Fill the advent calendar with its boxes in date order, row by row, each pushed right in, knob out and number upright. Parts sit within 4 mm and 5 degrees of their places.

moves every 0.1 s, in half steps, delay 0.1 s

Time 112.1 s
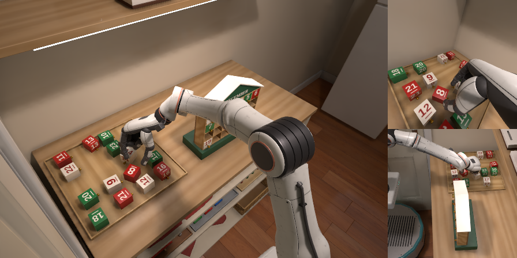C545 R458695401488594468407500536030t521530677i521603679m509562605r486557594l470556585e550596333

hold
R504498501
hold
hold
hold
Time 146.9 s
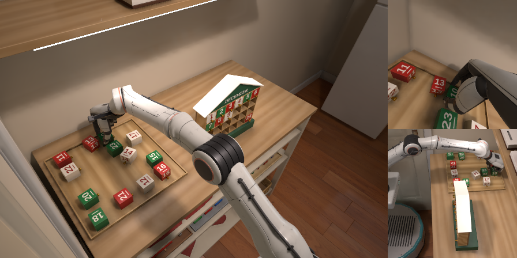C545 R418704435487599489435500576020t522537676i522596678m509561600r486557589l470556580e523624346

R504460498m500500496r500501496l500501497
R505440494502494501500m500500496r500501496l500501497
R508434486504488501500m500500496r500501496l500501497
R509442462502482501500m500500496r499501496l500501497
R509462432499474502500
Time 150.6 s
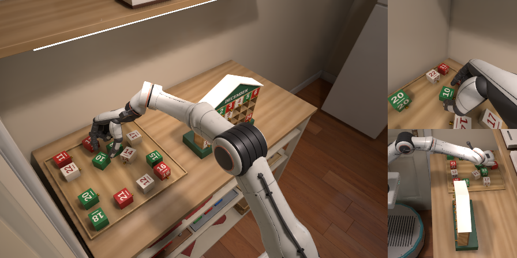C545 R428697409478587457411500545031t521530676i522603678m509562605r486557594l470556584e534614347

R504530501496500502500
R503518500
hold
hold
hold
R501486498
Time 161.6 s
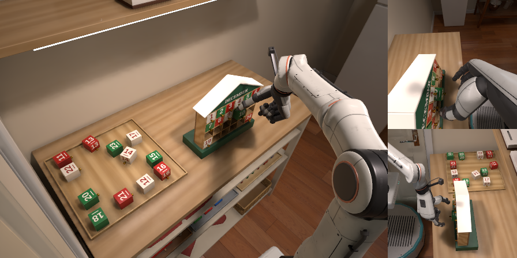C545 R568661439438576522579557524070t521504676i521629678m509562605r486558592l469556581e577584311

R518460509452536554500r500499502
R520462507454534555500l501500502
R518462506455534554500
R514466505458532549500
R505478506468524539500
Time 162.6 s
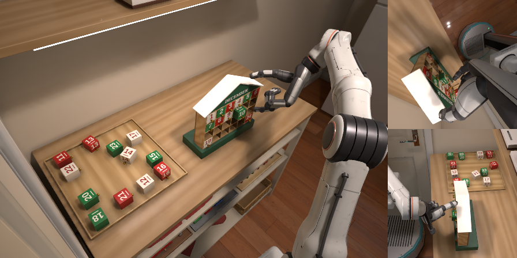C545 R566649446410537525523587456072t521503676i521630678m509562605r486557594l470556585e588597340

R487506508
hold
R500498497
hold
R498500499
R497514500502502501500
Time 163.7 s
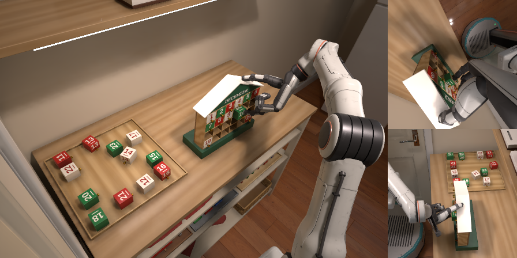C545 R563657449410531529518589459081t519493675i521630678m509562605r486557594l470556585e588596338

R488512503522502511500t503514502
R485508506520502513500t501516502
R484508508519502512500t500518502i502495501
R485508506518504513500t500519501i503494501
R486508505514504511500t499519501i503493501
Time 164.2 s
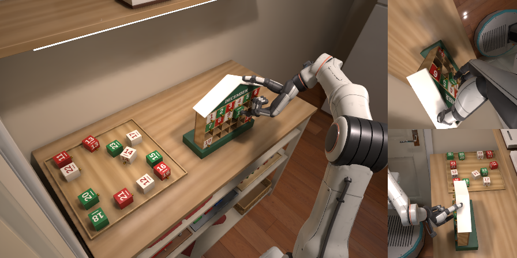C545 R561657451408516535507597475081t523496676i519634677m509562605r486557594l470556585e588593334

R489508504510502507500t498520501i504492502
Rt498520501
R494506501503500500500t497521501i504491502
R498502499494500495500t497522501i504491501
R505494496486498492500t496523501i503490501
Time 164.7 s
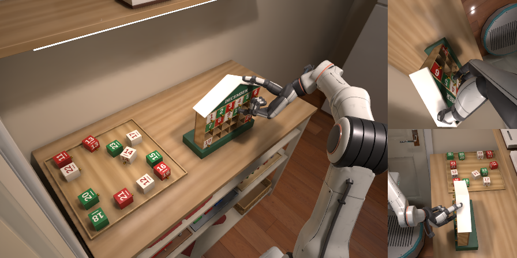C545 R560657451408512537504597478077t523498676i521632678m509562605r486557594l470556585e588593333

R516472492486498492500t497523501
R525454486492498494500i499501500
R521462488498498496500i498505500
Rt500502500i498505500
Rt501487500i499503499
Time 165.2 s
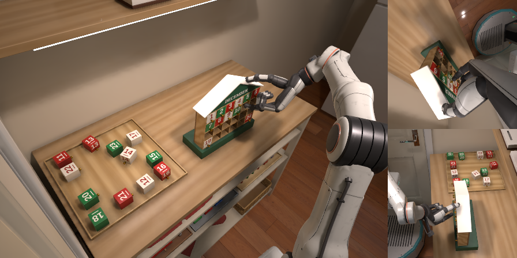C545 R564650450408520535509595470052t520521677i522628679m509562605r486557594l470556585e588593334

Rt502483499
Rt501487499
Rt501494500i500501500
hold
R501496496t500499500
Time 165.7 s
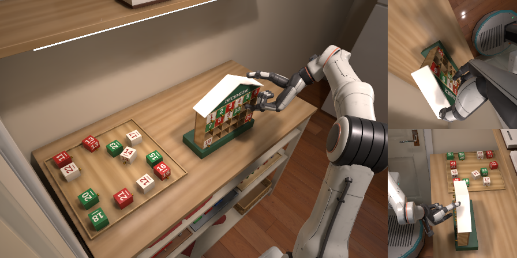C545 R564650450408519534509595470071t521503677i521630678m509562605r486557594l470556585e589593334

hold
R500498497
hold
hold
R512490487t500506500i500494500
R524484475t500512500i500488500
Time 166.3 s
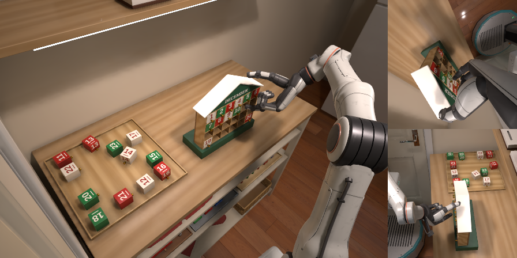C545 R565649449408519534509595470069t521504677i521629678m509562605r486557594l470556585e589593333

R524486461502496494500t500512500i500488500
R510494450502492487500t500511500i500488500
R477502430500484483500t500510500i500488500
R443508412498476479500t500510500i500488500
R415514409497472480500t500509500i500495500
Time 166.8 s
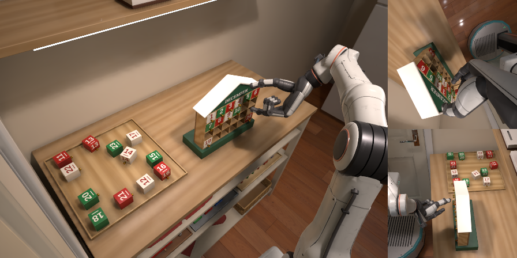C545 R563649433408530525523593473040t522523677i521608678m509562605r486557594l470556585e584587322

R403516413498470483500t500502500i500495500
R394518418498468486500t500503499i500493499m500500499r500500499l500500499
R387518421498468489500t500501500i500498500m500500501l501500500
R382518424499470492500t500503500i500497500m500500501l501500500
R386518429500470493500t500513498i501488498m500500497r500501497l500500498
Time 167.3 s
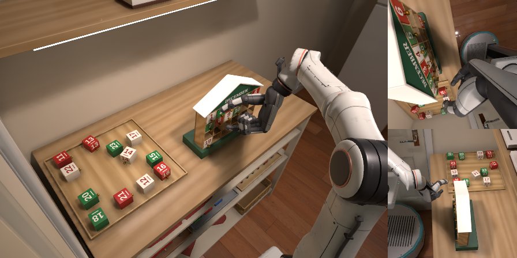C545 R534655410409540500540590481032t522528676i522603678m509561605r486557594l470556584e576583309

R382518431502468494500t500501500i500499500m500501500r500501500l500500501
R379520435505468496500t500498501i499505501r500500501l500500501
R379520442508468499500m500500502
R375522447512466501500
R370522460518460503500
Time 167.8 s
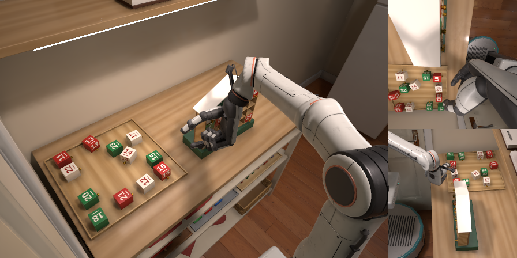C545 R502661393414544476546589500031t521530677i521603678m509562605r486557594l470556585e572583305

R368522476522456507500
R364524495530450510500
R363526513536448512500
R365526527542446514500
R363526533545446516500
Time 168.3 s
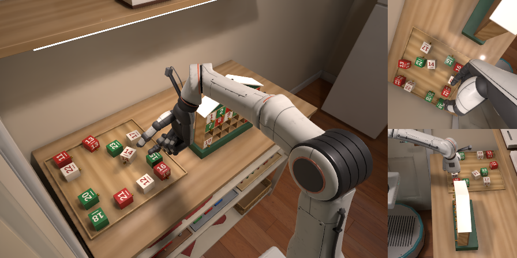C545 R466668392429550450529585544031t521530677i521603678m509562605r486557594l470556585e559587319

R367526538547448518500
R368526539546448519500
R367528541547448520500
R366530542549450522500
R367532541550452523500
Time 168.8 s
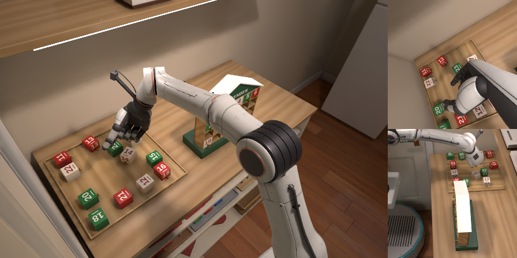C545 R431677402450564442484559579031t521530677i521603678m509562605r486557594l470556585e540601334

R371534539552452524500
R375536534553452522500
R380540530553454522500
R399544522549456522500
R424542515542462517500
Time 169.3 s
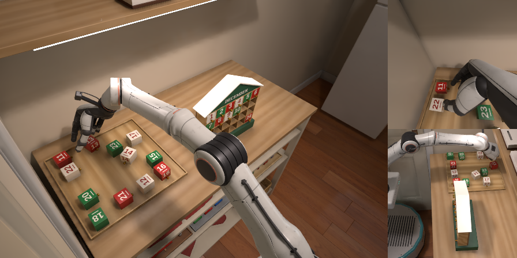C545 R400689411465582455438515577031t521530677i521603678m509562605r486557594l470556585e521624345

R454532508530474513500
R478522503518484509500
hold
R500502503
R503498502500500503500
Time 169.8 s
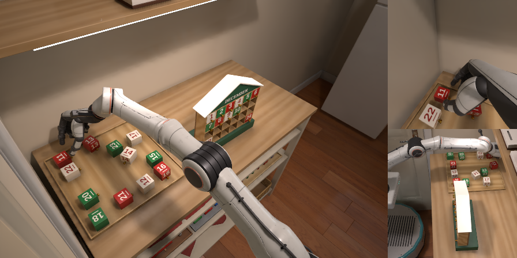C545 R393695413467587463426500568031t521530677i521603678m509562605r486557594l470556585e518632347

R503498500
hold
R501498498
R496506492
R491516486
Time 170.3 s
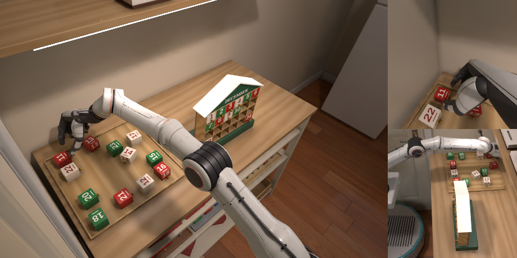C545 R392696412466587463426500567031t521530677i521603678m509562605r486557594l470556585e517632347

R489526484500502500500
R493532490
R496530495
R501524498
hold
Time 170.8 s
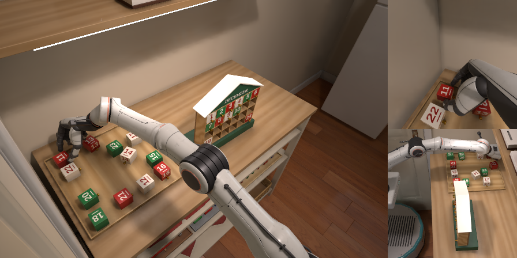C545 R390704410466587463426500568031t521530677i521603678m509562605r486557594l470556585e516633346

R503502500
R503496500
hold
Rt500505500i500496500
Rt500508500i500494500
Ri500493500
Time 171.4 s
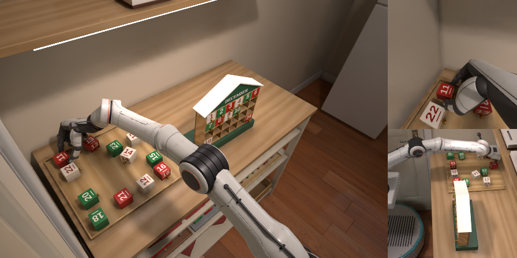C545 R390705410466587463427500568025t522534677i522600679m509561605r486557594l470556585e516633346

Rt500505500i500493500
Rt500504499i500494499
Rt501514496i502485496m500500497r500501497l501500497
Rt502524493i503477493m500500495r500500496
Rt502527492i503475492r500500496l501501496
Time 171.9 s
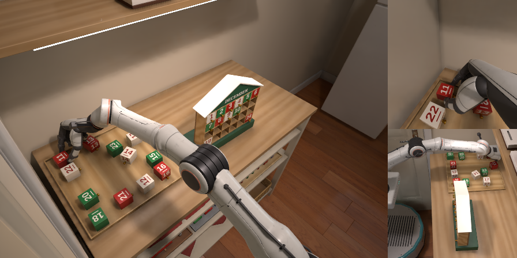C545 R390705410466587463427500568020t522537676i522596678m509562602r486557591l470556582e516633346

R503494500t502527492i503474492m500500495r500500496l501501496
R503478500m500500496r500500496
R506460499m500500496r500501496l500501497
R510442497500504500500t502526493m500500496r500501496l500501497
R520436497500510497500m500500496r500501496l500501497
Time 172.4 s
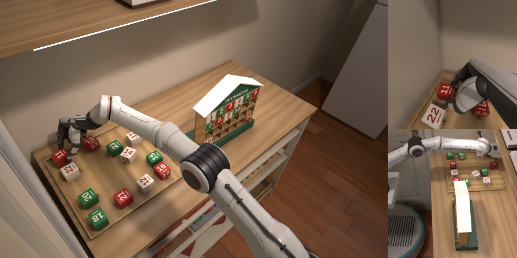C545 R391698410465587464428500569020t521537676i521596678m509562595r486558585l470558577e517630345

R547440490499518492500m500500496r499501496l500501497
R581452485495524486500m500501496r499501497l500501497
R607460480494526485500
R623468479493526482500m500502498r500502498l500501498
R628474476493526482500
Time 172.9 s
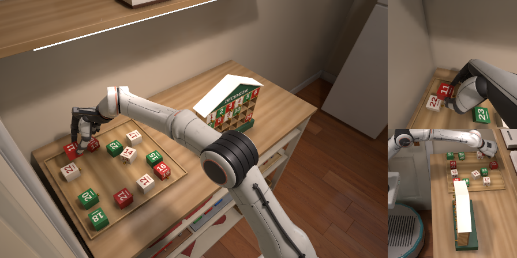C545 R412685406466588467445509583021t521537676i521596678m509563590r486559580l469559573e531606333

R632480474493524482500
R636482472492524484500
R636484472494524485500
R634486471495524486500
R636486472497524488500
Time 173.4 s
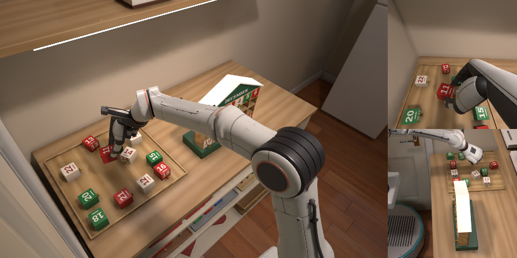C545 R447681399467590471468518593021t521537676i521596678m509564589r486560580l469560572e553588316

R638488473497526488500
R638488473498526489500
R634490475497526490500
R632492477499528492500
R637492480502530491500
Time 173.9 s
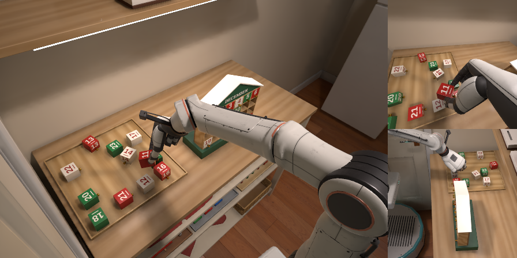C545 R483678392465591479495521598021t521537676i521596678m509564589r486560580l469560572e573582295

R635492486503530492500
R638492496502534494500
R634494508503536492500
R628492526506534492500
R625492543508536493500
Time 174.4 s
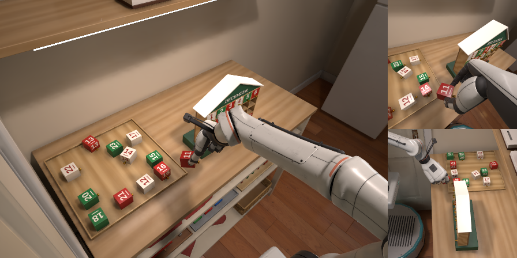C545 R519675393464593494526516595021t521537676i521596678m509564589r486560580l469560572e585584275

R618490559509534494500
R614490568510534493500
R606488575510532493500
R606486582511532496500t501527492r499501499
R604488588512530497500
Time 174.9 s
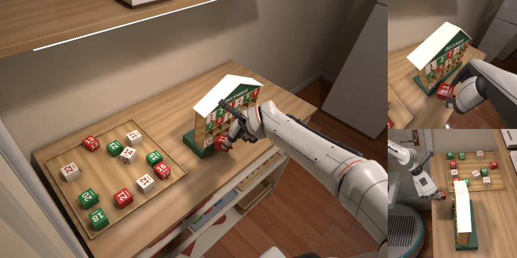C545 R549673411467593512553508584021t521537676i521596678m509564589r486561579l469560572e580583276

R598488593516528499500
R588488596516528502500
R581488598518526503500
R566490592516522505500
R547494580515518506500
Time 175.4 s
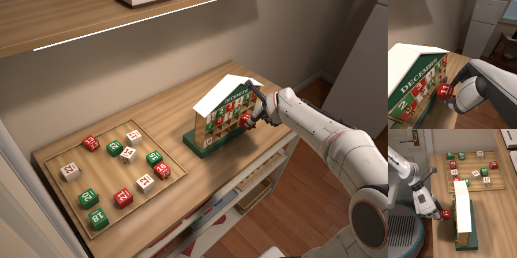C545 R571670437468589531571501571021t520537676i521596678m509564589r485561579l469560572e576582292

R524496561512514507500
R507498540510510507500
R498496519
R499498504
hold
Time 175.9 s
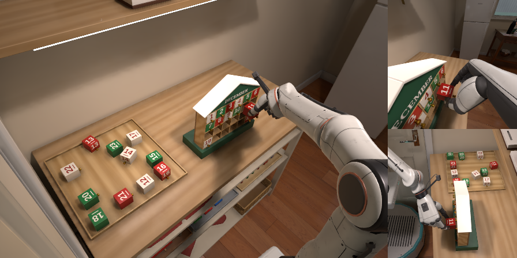C545 R574669447466586539575500566021t520537676i521596678m509564589r485561579l469560572e576582299

hold
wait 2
R500498500
R502500501
hold
R500498500
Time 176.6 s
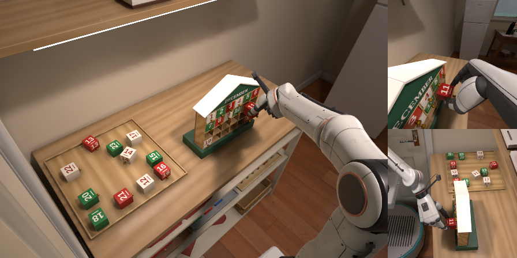C545 R574669447466586539576500566021t520537676i521596678m509564589r485561579l469560572e576582299

hold
hold
R497500500502502501500
R492500504
R490500507500502500500
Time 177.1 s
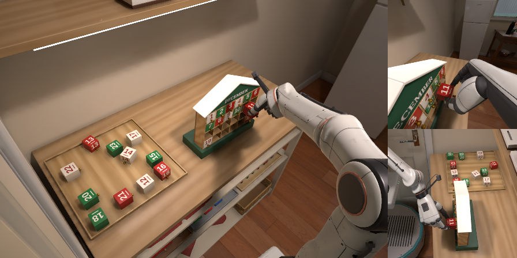C545 R573669447466585540576500565021t520537676i521596678m509564589r485561579l469560572e576582300

R491498508
R491500508500504500500
R491502506
R492502504503504500500
Rt504526493
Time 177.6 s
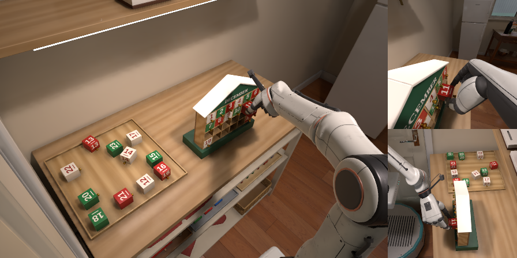C545 R571669449467585541578500563021t519538676i521596678m509564589r485561579l469560572e575582302

R496502502500500500500
hold
R499502502
hold
R496502502
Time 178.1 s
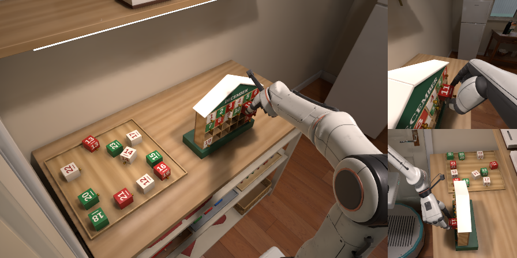C545 R571669449468585541578499562021t519537676i521596678m509564589r485561579l469560572e575582302

R491502508t506526493
R484504515500502500500
R480504520
R479504522
R484506515
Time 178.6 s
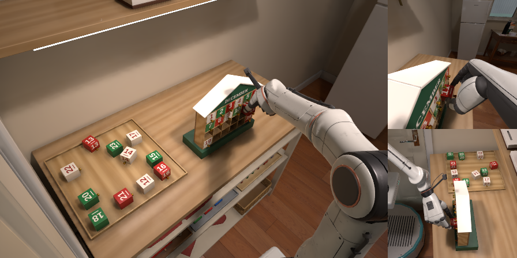C545 R569669452468586541579500562021t518538676i521596678m509564589r485561579l469560572e575583305

R490504510
hold
hold
R496502502t505520495i503480495
R498500499t502507499i501493499
R502500497t500499500i500501500
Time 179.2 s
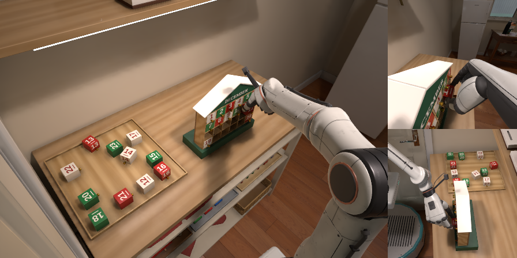C545 R569669453468586541579499562021t519538676i521597678m509564589r485561579l469560572e575583305

R505500494t500499500
R512500487496504505500t500498500i500501500
R522500477492508511500t499498500i500501500
R530498470486512515500t500494500i500505500m500499502r500499502l500499502
R533494470484514518500t501489500i500510500m500499508
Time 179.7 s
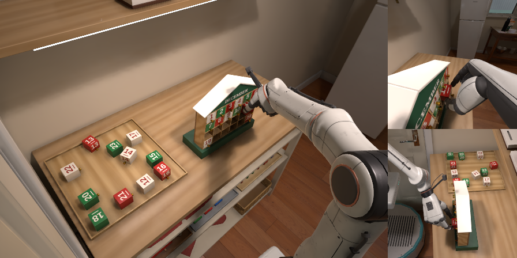C545 R572670449465585539581506558026t519534676i521600678m509564589r485561579l468560572e575582302

R526484482476518525500t502485500i500514500m500497510r500497509l501497507
R517474498469524532500t502484500i501515500m500499510r500498506l502496506
R511466506464530538500t502486500i501513499m500500508l501498507
R512462507460534543500r501498504l501500505
R512460507457534548500i500503500r501498505
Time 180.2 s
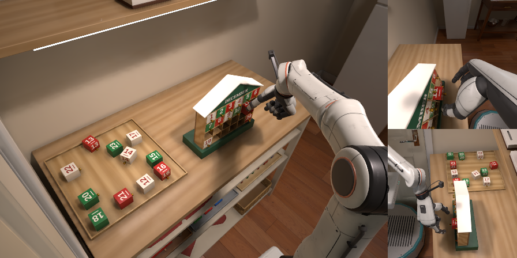C545 R577663446449581528585542532057t521512676i521621678m509562603r486558587l469555581e577584312

R512462507457532548500m499500501r500499504l501500503
R514462505457534548500r500500502
R512462504458534546500m500500501r500501502
R512464504458532546500r500501502
R510470503463528542500
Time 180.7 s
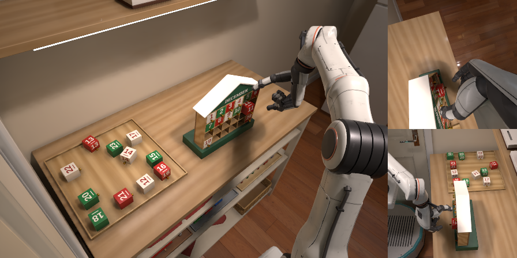C545 R579652447425563522560578483060t521510676i521622678m509562605r486556593l470556585e585593334

R505480504472524534500
R495488506479518524500
R475504516486508515500
R461520526
R458524526
